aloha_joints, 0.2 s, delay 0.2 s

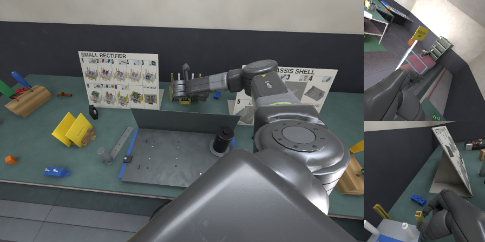R joints 67 56 -95 88 -146 101 9, 459 -517 94, 52 -48 -71, -69 -73 -1, 1, tips 15 33 125, 17 54 125, 6 44 63, -10 41 57, -21 40 52. L joints 6 132 19 124 -115 78 -5, 429 416 581, 95 6 -30, 10 -99 10, 96, tips 15 12 123, 21 -106 124, 4 -106 125, -13 -107 122, -28 -104 102. Torso joints 390. Base. Head -39 53. Camera 40 -40 628, 48 -39 -79, -63 -78 0
[0.097, 2.309, 0.335, 2.159, -2.004, 1.369, -0.081, 1.00, 0.015, 0.012, 0.123, 0.021, -0.106, 0.124, 0.004, -0.106, 0.125, -0.013, -0.107, 0.122, -0.028, -0.104, 0.102, 1.176, 0.985, -1.658, 1.533, -2.542, 1.767, 0.160, 0.01, 0.015, 0.033, 0.125, 0.017, 0.054, 0.125, 0.006, 0.044, 0.063, -0.010, 0.041, 0.057, -0.021, 0.040, 0.052, 0.390, 0.000, 0.000, 0.000, -0.679, 0.918]

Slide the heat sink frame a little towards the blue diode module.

[0.096, 2.309, 0.335, 2.159, -2.005, 1.369, -0.081, 1.00, 0.015, 0.012, 0.123, 0.021, -0.106, 0.124, 0.004, -0.106, 0.125, -0.013, -0.107, 0.122, -0.028, -0.104, 0.102, 1.173, 1.011, -1.660, 1.560, -2.543, 1.773, 0.166, 0.00, 0.018, 0.061, 0.113, 0.020, 0.032, 0.115, 0.006, 0.045, 0.063, -0.010, 0.043, 0.056, -0.022, 0.041, 0.051, 0.390, 0.000, 0.000, 0.000, -0.679, 0.918]
